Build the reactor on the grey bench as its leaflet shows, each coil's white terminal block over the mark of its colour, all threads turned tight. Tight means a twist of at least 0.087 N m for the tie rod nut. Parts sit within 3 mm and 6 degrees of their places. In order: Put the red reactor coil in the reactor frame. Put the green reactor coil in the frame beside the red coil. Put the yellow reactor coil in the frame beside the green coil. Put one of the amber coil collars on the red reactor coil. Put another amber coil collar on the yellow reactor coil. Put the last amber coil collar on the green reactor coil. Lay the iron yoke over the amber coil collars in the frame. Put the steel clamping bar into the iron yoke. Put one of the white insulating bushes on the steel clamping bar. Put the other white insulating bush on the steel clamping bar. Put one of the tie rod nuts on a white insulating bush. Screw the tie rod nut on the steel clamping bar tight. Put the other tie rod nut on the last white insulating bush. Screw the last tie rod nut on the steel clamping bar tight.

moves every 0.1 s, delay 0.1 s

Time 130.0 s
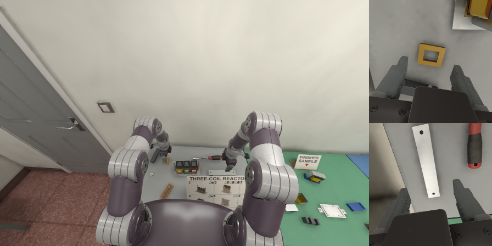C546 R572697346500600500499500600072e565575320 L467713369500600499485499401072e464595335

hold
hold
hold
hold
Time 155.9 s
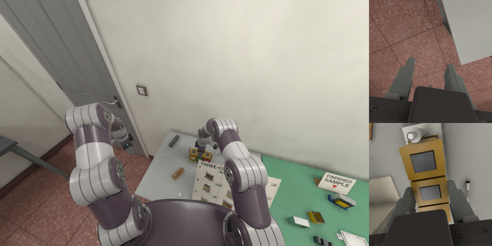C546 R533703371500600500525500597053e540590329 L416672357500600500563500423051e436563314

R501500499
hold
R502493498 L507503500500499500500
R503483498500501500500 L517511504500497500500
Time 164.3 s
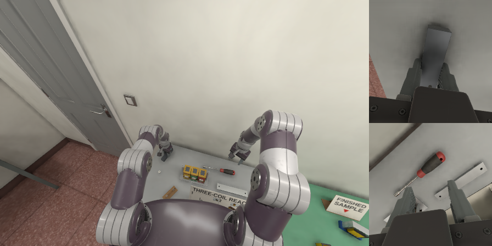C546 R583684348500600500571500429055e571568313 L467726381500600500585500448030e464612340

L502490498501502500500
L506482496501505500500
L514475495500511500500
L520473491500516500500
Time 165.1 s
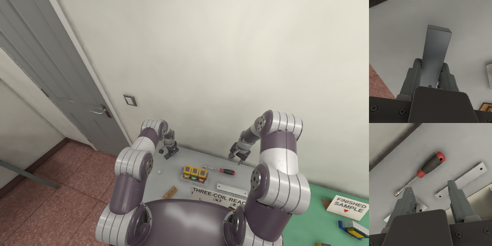C546 R583684347500600500571500429055e571568312 L478713376500600500565500424030e470599337

L524475490500520500500
L524476489500520500500
L523476489500519500500
L523476490500519500500
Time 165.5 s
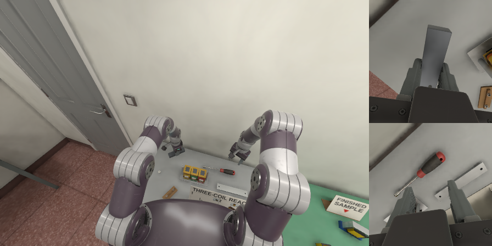C546 R583684347500600500571500429055e571568312 L488704372500600500541500409030e476591332

L524475490500520500500
L524476490500520500500
L524475489500520500500
L524475490500519499500
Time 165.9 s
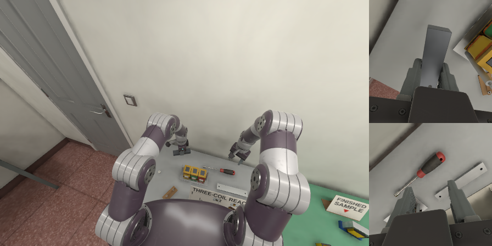C546 R583684347500600500571500429055e570568312 L498695368499600500513500401030e482584328

L523476490499519499500
R499499499 L523476490500519500500
L520478491500517500500
L517482493500514500500
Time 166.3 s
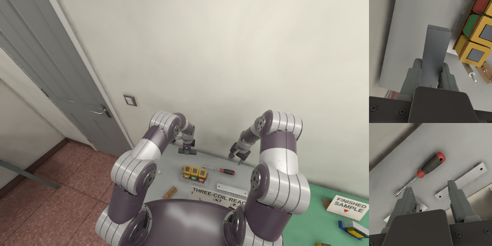C546 R583684348500600500571500429055e570568312 L508686364499600500486500401030e486578323

L509489495500508500500
L503494498
hold
L499497499500500499500
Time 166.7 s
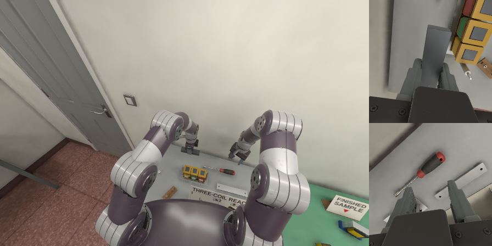C546 R583684348500600500571500429055e570568313 L511683363499600500476500403030e488576320

L499497499
hold
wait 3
L498496499
hold
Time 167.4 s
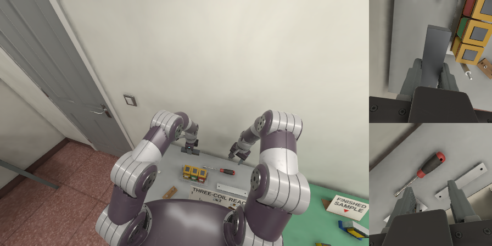C546 R583684348500600500571500429055e570568313 L511683363500600500476500403030e488576320

hold
hold
L503499484
L508501469
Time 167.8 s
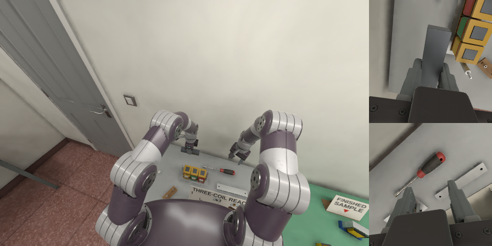C546 R583684348500600500571500429055e570568312 L511683363500600500476500403030e488575320

L512502456
L513504450
L512511452
L510519461
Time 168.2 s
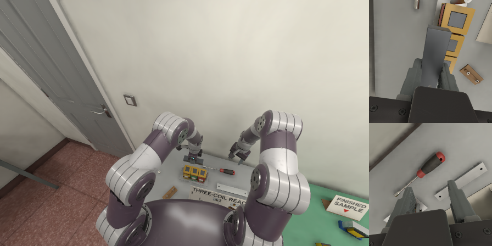C546 R583684348500600500571500429055e570568313 L516686345500600501476501403030e492572313

L505527477
L501530490
L499520499
L498508500
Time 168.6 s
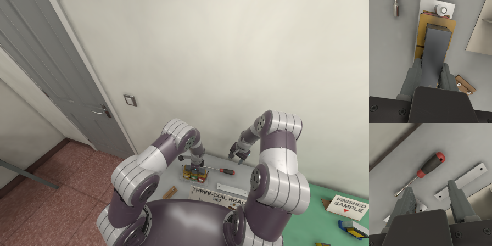C546 R583684348500600500571500429055e570568313 L519698337500600500476500403030e498577312

L499500499
hold
hold
hold
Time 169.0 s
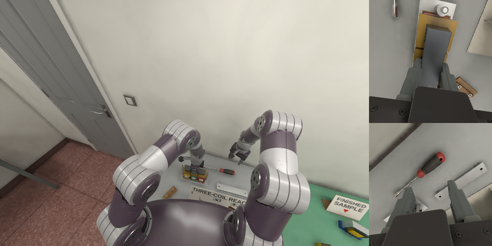C545 R583684348500600500571500429055e570568313 L519699337500600500476500403030e498579313

L499500500500500500514
hold
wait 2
L499498499
L498489499
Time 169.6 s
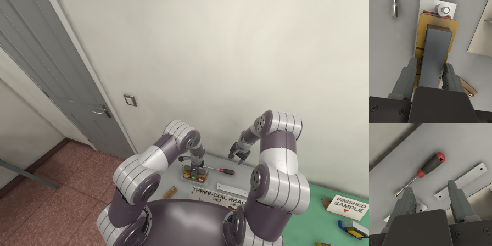C545 R583684348500600500571500429055e570568313 L519699338500600500476500403044e498580313

L495479500
L479477505
L461481510500501500492
L449484513
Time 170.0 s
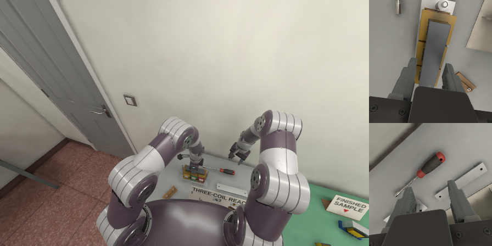C545 R583684348500600500571500429055e570568313 L515693339500600500476500403044e495574312

L446486514
L445487515500501501500
L446488514
L447488514
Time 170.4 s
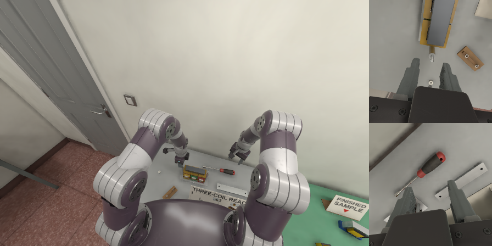C546 R583684348500600500571500429055e571568313 L495687344501600500475500403036e481568315

L446488515500501501500
L446489515
L446490515
L445490515500501501500
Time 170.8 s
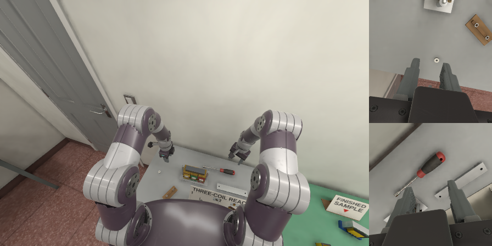C545 R583684348500600500571500429055e571568313 L473682351501600500474500404036e467565316

L445490515
L446491515
L446492515500501501500
L447492515
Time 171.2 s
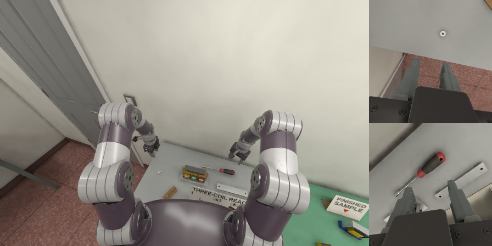C546 R583684348500600500571500429055e571568313 L451678357501600499473500404036e453564317

L447492515501501502500
L453493513501501502500
L464496509
L479497505
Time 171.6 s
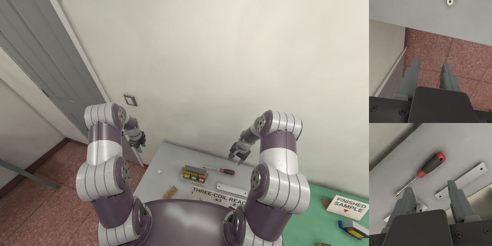C546 R584684348500600500571500429055e571568313 L430676363501600500471500404036e443566319

hold
hold
hold
L500499500500500500500
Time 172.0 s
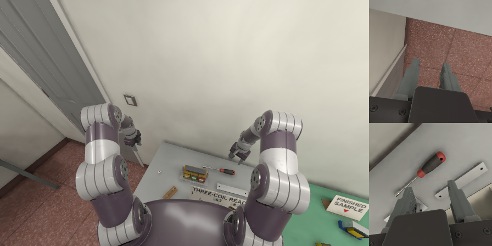C546 R583684348500600500571500429055e571568313 L425675364500600500471500404036e440567319

hold
L500500499 B493497500
B480491500
B467484500
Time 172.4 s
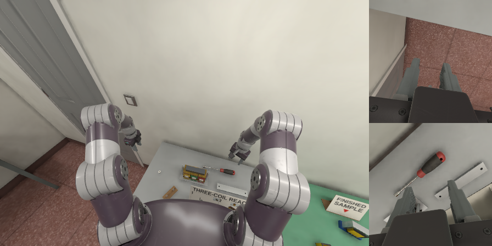C546 R584684347500600499571500429055e571568312 L425675364500600499471499404036e440567318

B456479500
B447476500
B444475501
B446475501
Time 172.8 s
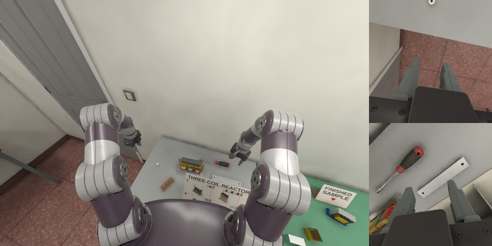C546 R584684347500600500571500429055e571568312 L425675364500600500471500404036e440566318

B450477500
B460481500
B472487500
B486494500
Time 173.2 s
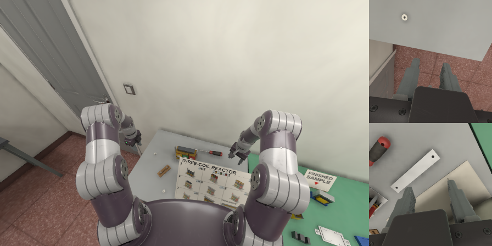C545 R583684349500600500571500429055e570568315 L425675366500600500471500404036e439567321

hold
hold
hold
hold
